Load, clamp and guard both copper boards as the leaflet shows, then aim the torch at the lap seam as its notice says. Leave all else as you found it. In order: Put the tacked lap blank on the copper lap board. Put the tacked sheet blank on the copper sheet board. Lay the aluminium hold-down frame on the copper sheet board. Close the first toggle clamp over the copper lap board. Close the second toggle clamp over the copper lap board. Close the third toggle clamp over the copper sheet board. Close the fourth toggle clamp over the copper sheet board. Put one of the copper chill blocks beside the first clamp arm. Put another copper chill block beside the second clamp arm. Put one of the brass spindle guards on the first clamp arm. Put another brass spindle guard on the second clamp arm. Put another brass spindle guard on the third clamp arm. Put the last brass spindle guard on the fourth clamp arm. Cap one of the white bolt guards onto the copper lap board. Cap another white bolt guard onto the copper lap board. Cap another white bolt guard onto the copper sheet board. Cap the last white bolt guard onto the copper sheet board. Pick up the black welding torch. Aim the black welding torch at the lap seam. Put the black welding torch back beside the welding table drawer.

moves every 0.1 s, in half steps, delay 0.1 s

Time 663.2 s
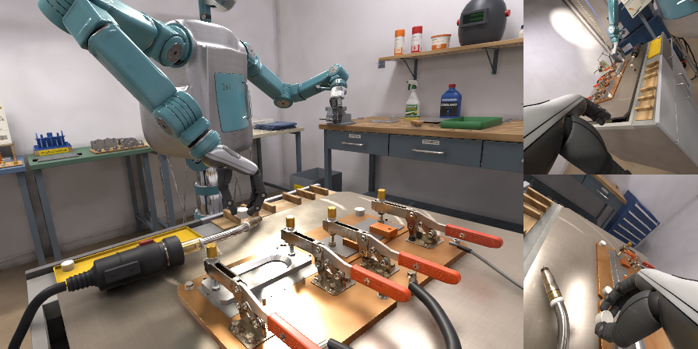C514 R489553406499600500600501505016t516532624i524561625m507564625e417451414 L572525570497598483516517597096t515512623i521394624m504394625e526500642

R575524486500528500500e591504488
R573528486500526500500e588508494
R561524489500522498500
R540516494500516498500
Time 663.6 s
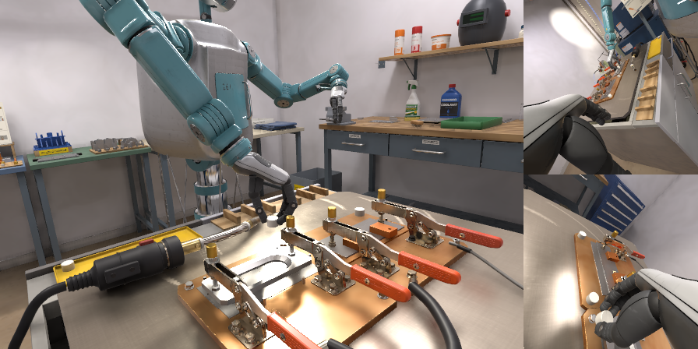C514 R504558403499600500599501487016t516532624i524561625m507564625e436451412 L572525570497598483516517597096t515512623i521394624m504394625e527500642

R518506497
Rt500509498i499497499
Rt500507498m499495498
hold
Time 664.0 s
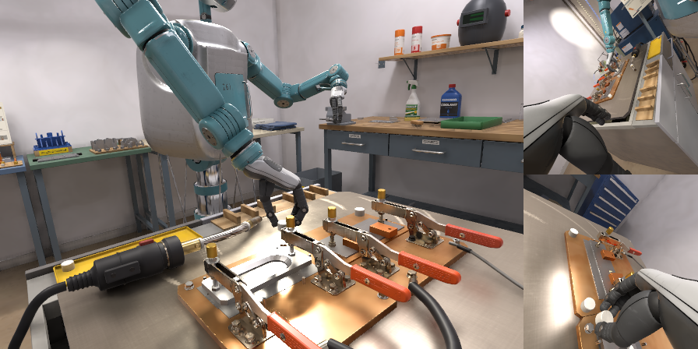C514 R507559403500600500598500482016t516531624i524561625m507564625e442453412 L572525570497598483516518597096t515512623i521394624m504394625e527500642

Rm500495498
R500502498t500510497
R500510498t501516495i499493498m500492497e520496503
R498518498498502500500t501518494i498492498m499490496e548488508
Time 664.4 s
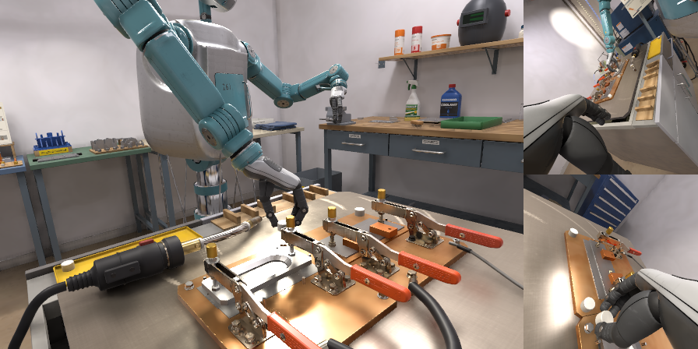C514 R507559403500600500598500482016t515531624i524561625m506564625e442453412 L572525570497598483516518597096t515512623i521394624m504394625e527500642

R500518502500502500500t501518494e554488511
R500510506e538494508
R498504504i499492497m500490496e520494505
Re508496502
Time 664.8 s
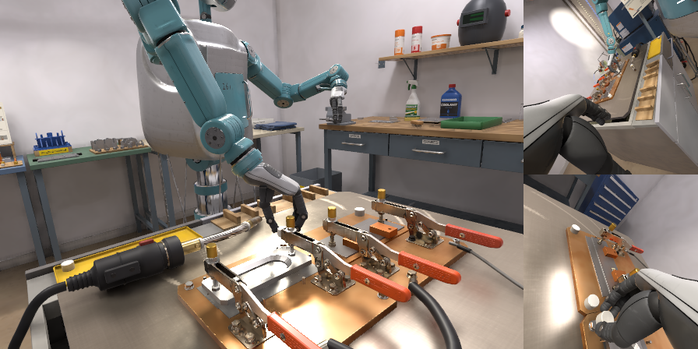C514 R507562403500600500598500481015t516532624i523561625m506564625e451451414 L572525570497598483516518597096t515512623i521394624m504394625e526500642

hold
hold
R500498500 L500502500
Re496500500 L500508500e500508500
Re496500498 L500518500e502518500
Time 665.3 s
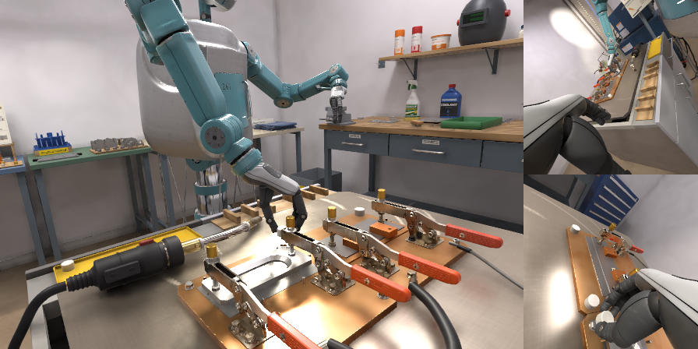C514 R507562403500600500598500481015t515532624i524560625m506563625e452451414 L572525570497598483516518597096t515512623i521394624m504394625e526500642

Re496502500 L500528500e502528502
Re494502500 L502532500e504532502
Re494502500 L500534500e504534502
Re494502500 L500532500e504532502
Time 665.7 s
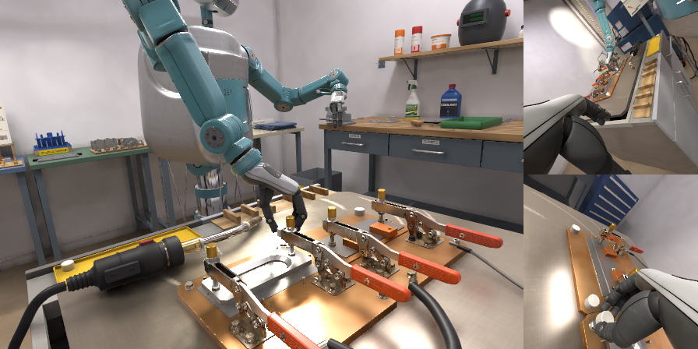C514 R507562403500600500598500481015t515532624i524560625m506563625e451451414 L572531570497598483516518597096t515512623i521394624m504394625e527506643

Re496504502 L500528500e502530502
R500502500e496504502 L500522500e502522502
Re498504500 L500514500e502514502
hold
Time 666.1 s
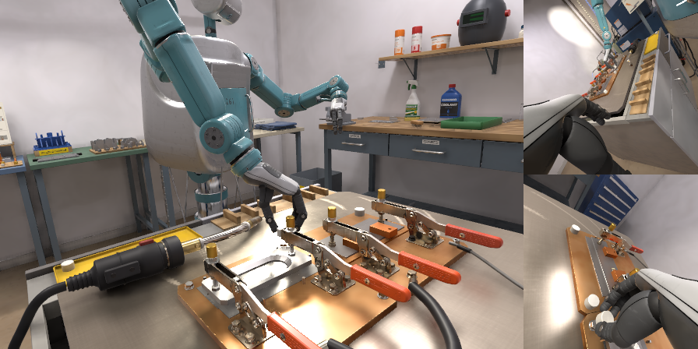C514 R507562403500600500598500481015t515532624i524560625m506563625e450452414 L572537570497598483516518597096t515512623i521394624m504394625e527512643

R500500500
hold
hold
R502512500
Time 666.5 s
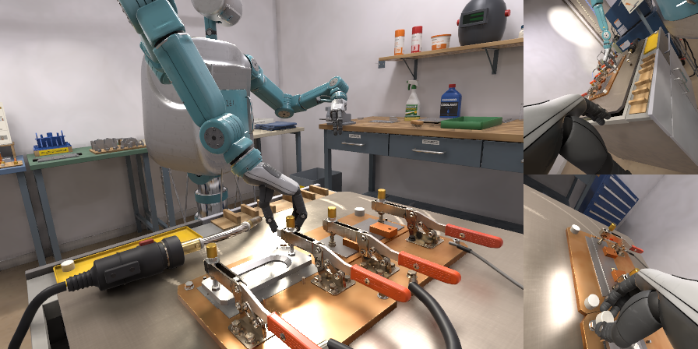C514 R507562403500600500598500481015t515532624i524560625m506563625e450452414 L572538570497598483516518597096t515512623i521394624m504394625e527513643

R502522502
R500524502
R500520500
R500518500e492522494
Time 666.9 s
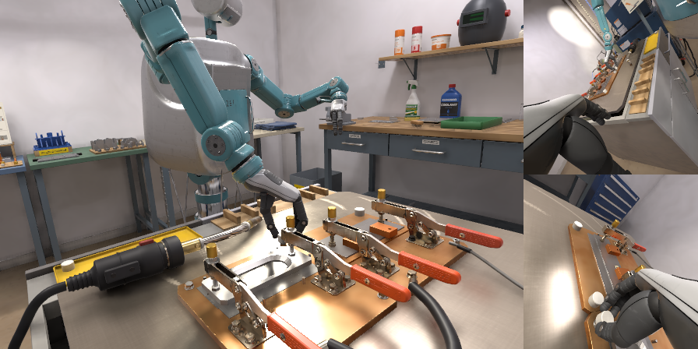C514 R507566403500600500598500481015t515532624i524560625m506563625e451454414 L572538570497598483516518597096t515512623i521394624m504394625e527513643

R500516500e490522494
R498516500
R500514500
R500516500t501521493m500489496
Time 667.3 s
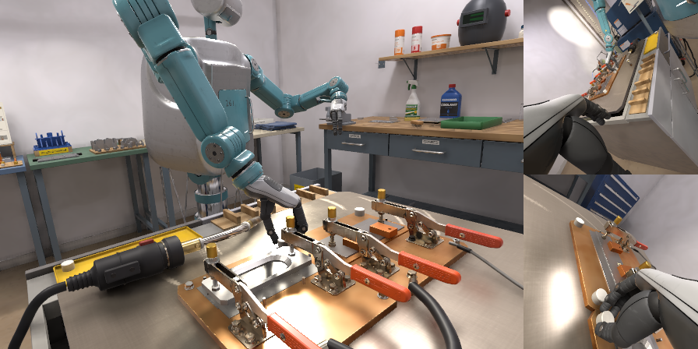C514 R507569403500600500598500481014t515532624i524559624m506563625e450458413 L572538570497598483516518597096t515512623i521394624m504394625e527513643

R498518500t501524491i498492497m500488495
Rt501527490m500488495e496514496
Rt503527489i498491496
hold
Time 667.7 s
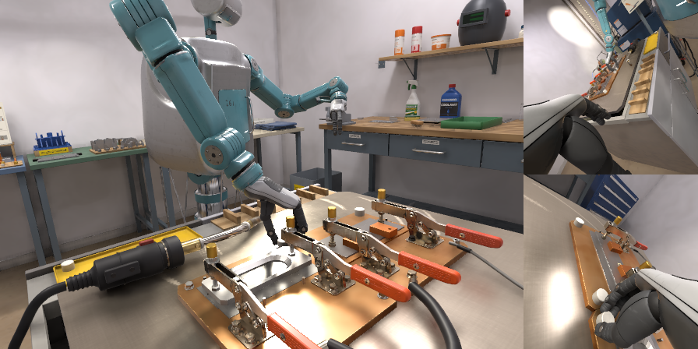C514 R507569403501600500598499481014t515531624i523558624m506562624e449459412 L572538571497598483516518597096t515512623i521394624m504394625e527513643

Ri499491497
R498514500t502521493i499493498m499491497
R498508500t500507498i500498499m500497499
R496502498t500499500i500501500m500501500
Rt500499500i500501500
R498500498t500498500i499501500m500501500e492504498
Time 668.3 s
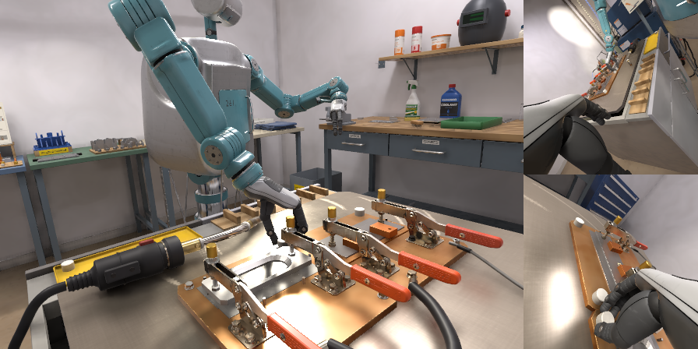C514 R507569403501600500598499481016t516530624i524559624m506563625e448459412 L572538570497598483516518597096t515512623i521394624m504394625e527513643

R498490500i499501500m500501500e488496499
R498480498e490484502
R498466500i500499499
R500456500
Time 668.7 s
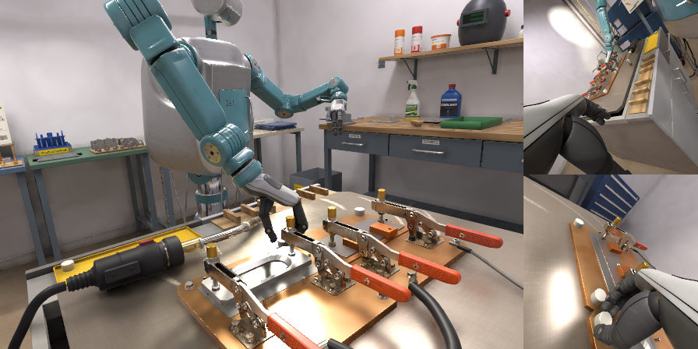C514 R507567403500600500598500481021t516528624i523562625m506565625e446458412 L572538570497598483516518597096t515512623i521394624m504394625e527513643

R500468500i500501500
Ri500503501
Rt499500500i501504501m500501500
Ri501503501
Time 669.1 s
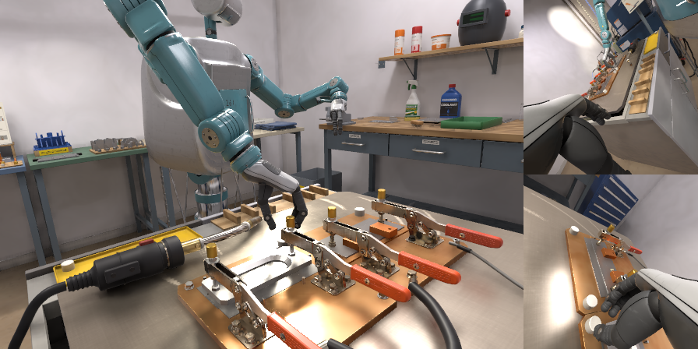C514 R507561403500600500598500481020t516528624i523561624m506565625e445453413 L572538570497598483516518597096t515512623i521394624m504394625e527512643

hold
hold
R500500502i500501500
R502500502
hold
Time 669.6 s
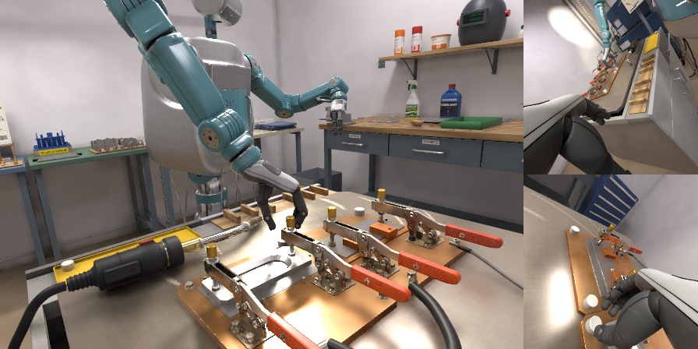C514 R507561403500600500598500481022t515528624i524565625m506566625e445453413 L572538570497598483516518597096t515512623i521394624m504394625e527512643

hold
hold
R468486500500498500500t500496500i500504500m500504500
R438474501500496500500
R424468502500494500500
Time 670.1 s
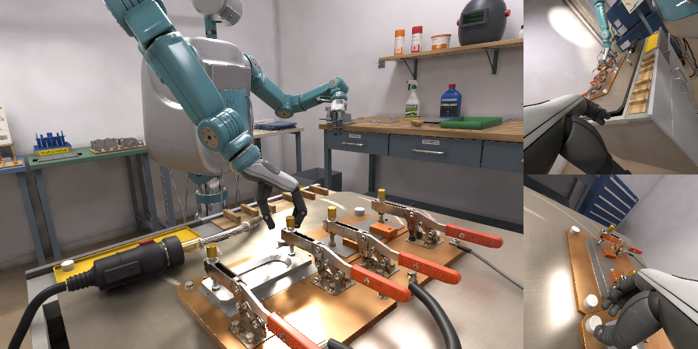C514 R505560403500600500598500481024t515527624i524567625m506567625e442452413 L572538570497598483516518597096t515512623i521394624m504394625e527512643

R422472502 L498500500
R426476502500496500500
R428482503500496500500
R430488501502496502500
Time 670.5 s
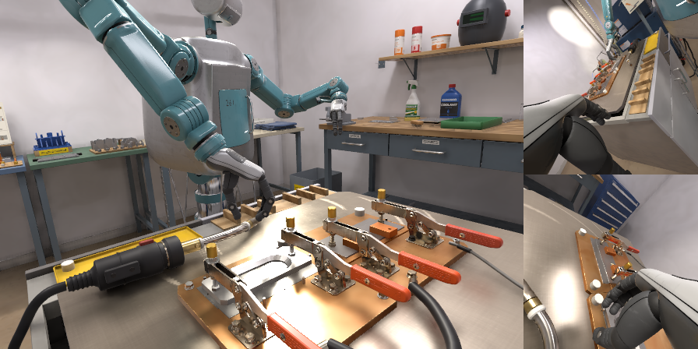C514 R490554403500600500599500484030t515524624i524570625m506570625e422448415 L572538570497598483516518597096t515512623i521394624m504394625e527513643

R432492501502496502500
R430496501500496502500
R426498502500496502500e432506533
R418500502500496500500e432506539
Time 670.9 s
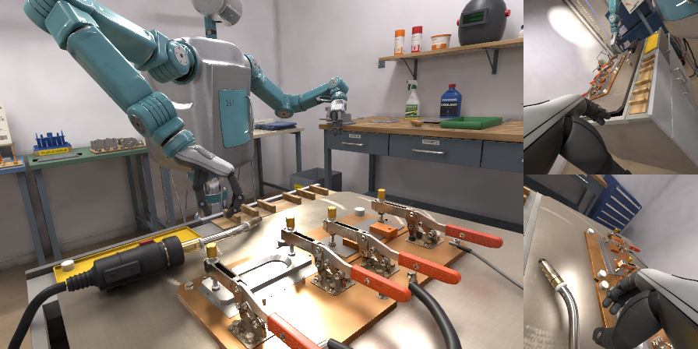C514 R474552404500600500599500488030t515524624i524570625m506570625e404451421 L572538570497598483516518597096t515512623i521394624m504394625e527513643

R406500501500494500500e424510548
R394502503500494500500
R390506503500494502500
R392510503500494502500
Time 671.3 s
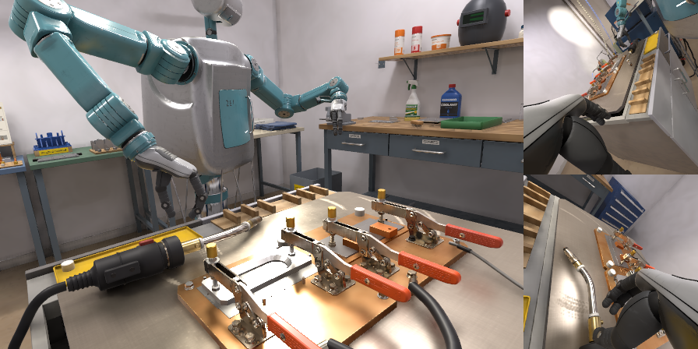C514 R454552404500600500600500492030t515524624i524570625m506570625e388452431 L572538570497598483516518597096t515512623i521394624m504394625e527513644

R394516503502494500500
R394522503502494500500e451530552
R394526503500494500500e460532548
R396526503500494502500e468528542
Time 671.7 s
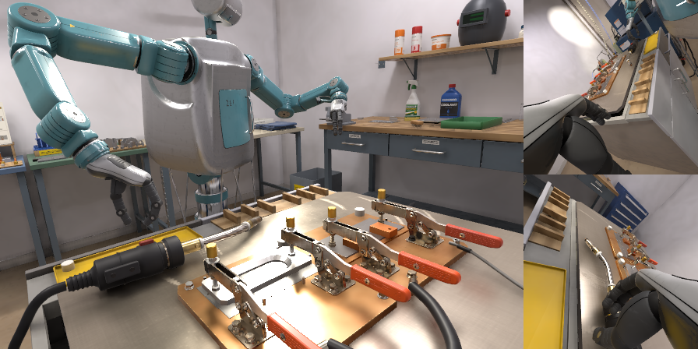C514 R431555405501600500600499496030t515524624i524570625m506570625e376457443 L572538570497598483516518597096t515512623i521394624m504394625e527513643

R396526503500494502500
R396530501500494502500
R398538501500494500500
R408540502500494500500 L500500500
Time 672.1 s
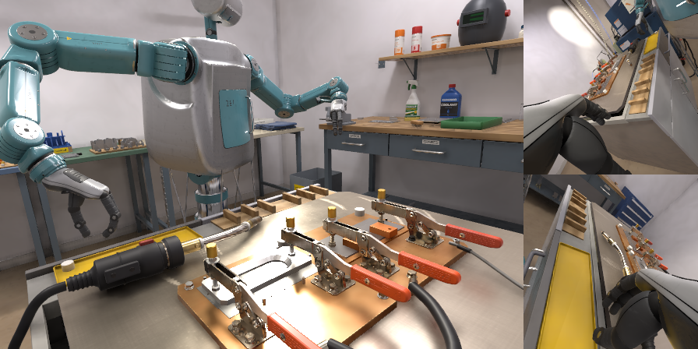C514 R408561406500600500600500501030t515524624i524570625m506570625e370464451 L572538570497598483516518597096t515512623i521394624m504394625e527513644

R426536502500496502500
R450526502
R476512499500498502500
hold
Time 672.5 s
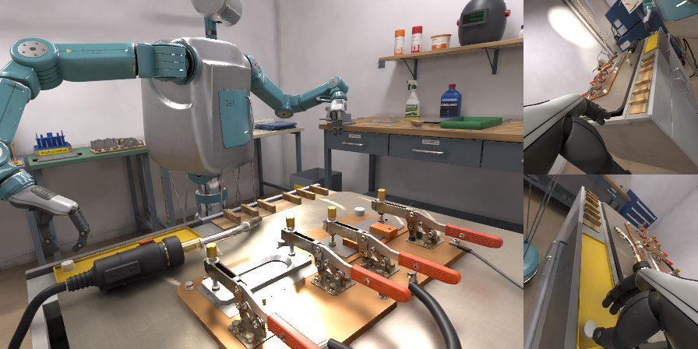C514 R392568406501600500600499504030t515524624i524570625m506570625e369472453 L572538570497598483516518597096t515512623i521394624m504394625e527513644

R500500500
hold
R500508500
R502526500e502522498
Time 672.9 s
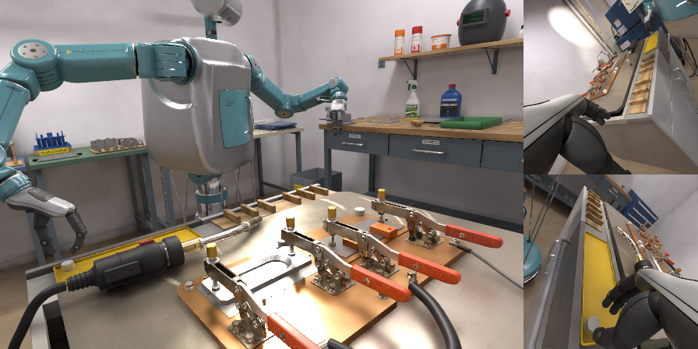C514 R391569406500600500600500505030t515524624i524570625m506570625e369472453 L572538570497598483516518597096t515512623i521394624m504394625e527513644

R502540502502502500500e504534494
R500538500e504534498
R500528500e504524496
R500514500
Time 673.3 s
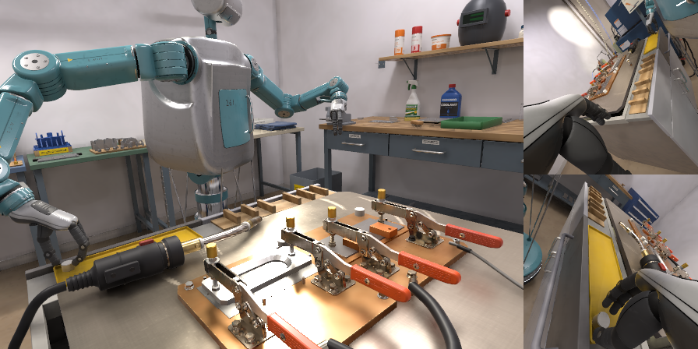C514 R392576406500600501600500504030t515524624i524570625m506570625e369478452 L572538570497598483516518597096t515512623i521394624m504394625e527512644

hold
hold
hold
Rt500503500i500496500m500496500
Rt500504500
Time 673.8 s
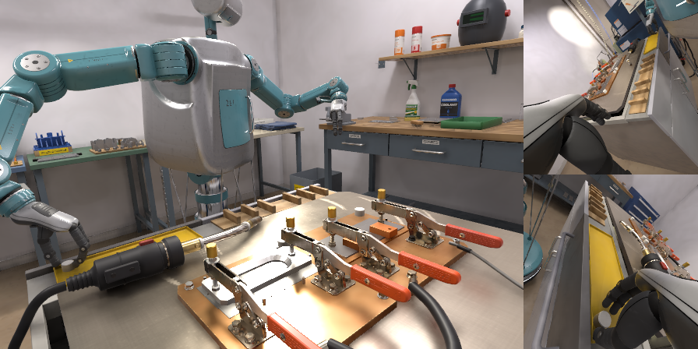C514 R391576406500600501600500504030t515525624i524570625m506570625e370479451 L572538571497598483516518597096t515512623i521394624m504394625e527513644

Ri500496500m500496500
Ri500496500m500496500
Rt501504500i500496500m500496500
Ri500496500m500496500
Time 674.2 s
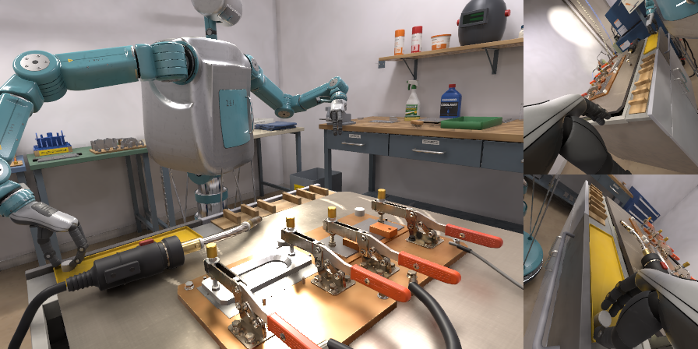C514 R391576406499600501600501504024t515526624i524565625m506565625e370479451 L572538571497598483516518597096t515512623i521394624m504394625e527513644

Ri500496500m500496500
Rt500505500i500496500m500496500
Rt500502500i500495500m500496500
Ri500499500m500500499
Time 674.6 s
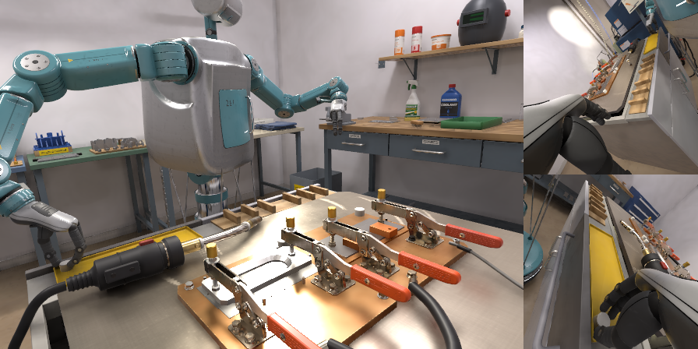C514 R391576406499600501600501504019t515526624i524560625m506560625e370479451 L572538571497598483516518597096t515512623i521394624m504394625e527513644

R502508500t501507499i499499499m500499499
Rt501512497i499497498m500497498
Rt502514496i499496498m500495498
Rt502513497
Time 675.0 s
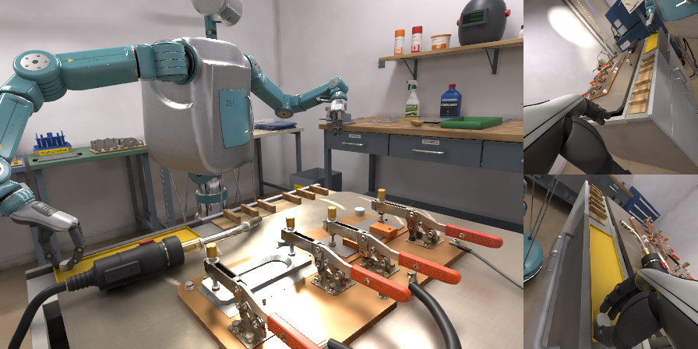C514 R391576406499600501600501504018t515526624i524559625m506559625e370479451 L572538571497598483516518597096t515512623i521394624m504394625e527513644

Rt501513497i499495499
hold
R504496500
R506468498
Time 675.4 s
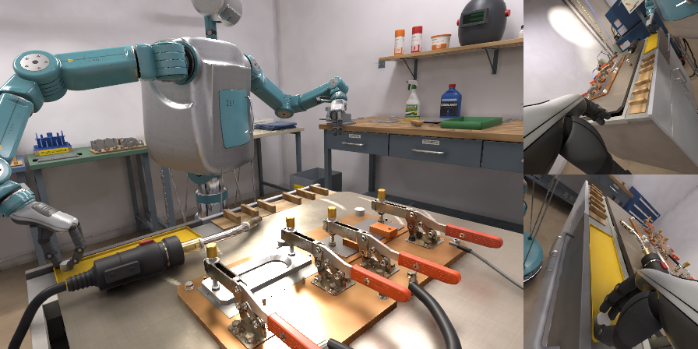C514 R391576406499600501600501504016t515528624i524559625m507559625e370479451 L572538571497598483516518597096t515512623i521394624m504394625e527513644

R518442491498506498500
R547438478498522500500
R574446466500538500500i499497499m500497500
R586452458500542498500t499492503i501503501m500503502
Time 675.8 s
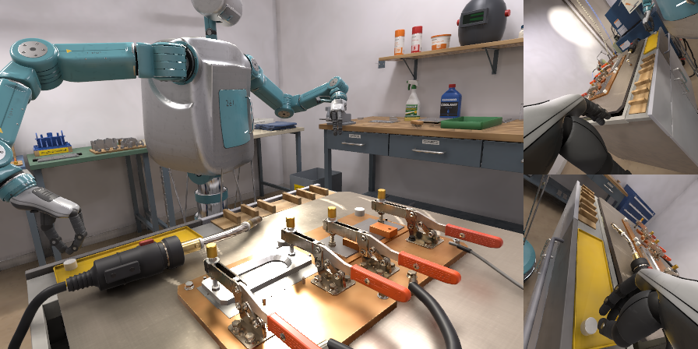C514 R396567404499600500600501497001t516539622i523555624m506555623e369470452 L572538571497598483516518597096t515512623i521394624m504394625e527513644

R576458464500538498500t499496503i501500501m500499502
R543476480t500498502i501499501m500498501
R512494495500506500500t500504501i500497501m500496501e500500500
Rt500505500i500496500m500496500e496508506
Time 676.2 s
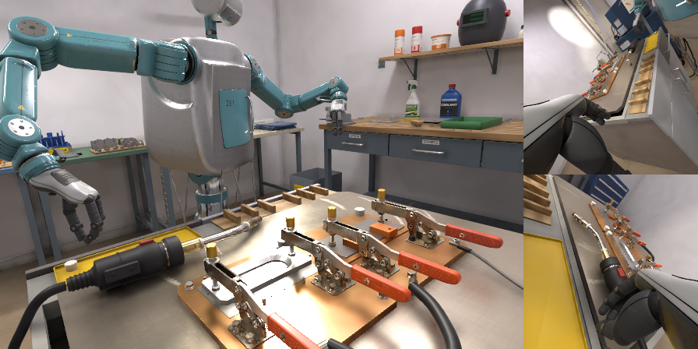C514 R411558397500600500596500472005t515535624i524555625m506555625e372461449 L572538570497598483516518597096t515512623i521394624m504394625e527512644

Rt500505500i500496500
Rt500505500
R498500502500498500500t500501500i500501500
R482506509500486500500t500497500i500505500m500504500
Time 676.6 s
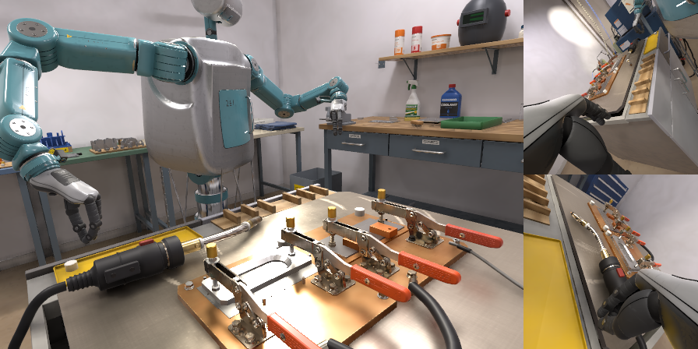C514 R411559397500600500596500472000t515540625i524551626m506551625e371462450 L572538570497598483516518597096t515512623i521394624m504394625e527513644

R463512518500472500500t500489500i500512501m500510500
R453514522500464500500t500485500i500514500m500517500
R451516522500462500500i500512500
R451518524500462500500i500508499
